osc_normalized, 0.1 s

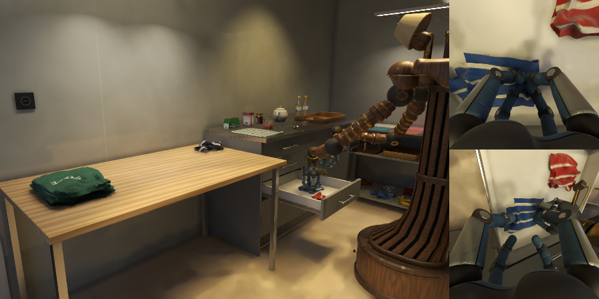R 645 -114 658, 1 47 -88, 70 62 34, 59, tips 0 -40 179, 39 0 178, 0 39 178, -39 0 178. L 672 59 503, 0 0 -100, -71 71 0, 6, tips 0 13 174, 11 0 172, -1 -13 172, -9 2 172. Base. Camera -438 2131 1319, 68 -70 -22, -72 -70 0

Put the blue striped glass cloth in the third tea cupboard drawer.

[0.000, 0.000, 0.000, 0.000, 0.000, 0.000, 0.40, 0.000, 0.000, 0.000, 0.000, 0.000, 0.000, 0.000, 0.000, 0.000, 0.000, 0.000, 0.000, 0.000, 0.000, 0.000, 0.000, 0.000, 0.000, 0.78, 0.000, 0.040, 0.019, 0.048, -0.001, 0.028, 0.000, -0.049, 0.027, -0.052, 0.000, 0.027, 0.000, 0.000, 0.000]
